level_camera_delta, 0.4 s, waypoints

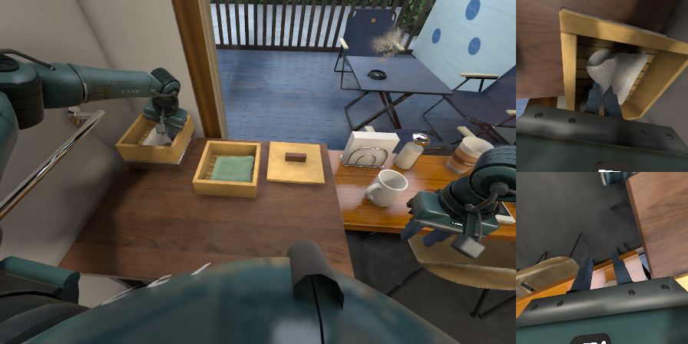R 340 426 190, 0 100 0, -96 -1 29, 34. L -306 446 565, -32 93 20, -93 -34 10, 9. Base. Head 11 49. Camera 534, 0 75 66, 100 0 0

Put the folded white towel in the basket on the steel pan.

R500500500 L503500500500500495496 B500500499 E501500
